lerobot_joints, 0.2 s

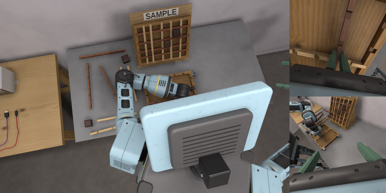R joints 78 46 -30 69 -69 102 -57, 531 -314 350, 5 82 -58, 100 -9 -3, 110. L joints 74 30 -89 115 -117 90 26, 340 95 26, 1 3 -100, -87 -50 -3, 11. Torso joints 507. Base. Camera 59 201 1113, 21 7 -98, 32 -95 0
{"right_j1.pos": 78.1, "right_j2.pos": 45.8, "right_j3.pos": -30.3, "right_j4.pos": 68.7, "right_j5.pos": -69.1, "right_j6.pos": 101.7, "right_j7.pos": -57.0, "right_grip.pos": 100, "left_j1.pos": 73.7, "left_j2.pos": 29.8, "left_j3.pos": -89.2, "left_j4.pos": 115.2, "left_j5.pos": -117.0, "left_j6.pos": 90.5, "left_j7.pos": 25.5, "left_grip.pos": 10, "t1.pos": 507.3, "forward.pos": 0.0, "left.pos": 0.0, "turn_left.pos": 0.0}

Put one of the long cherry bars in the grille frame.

{"right_j1.pos": 78.1, "right_j2.pos": 45.8, "right_j3.pos": -30.2, "right_j4.pos": 68.7, "right_j5.pos": -69.0, "right_j6.pos": 101.7, "right_j7.pos": -57.0, "right_grip.pos": 100, "left_j1.pos": 73.1, "left_j2.pos": 30.2, "left_j3.pos": -88.7, "left_j4.pos": 114.2, "left_j5.pos": -115.8, "left_j6.pos": 89.4, "left_j7.pos": 24.6, "left_grip.pos": 0, "t1.pos": 507.1, "forward.pos": -0.3, "left.pos": -0.1, "turn_left.pos": 0.0}
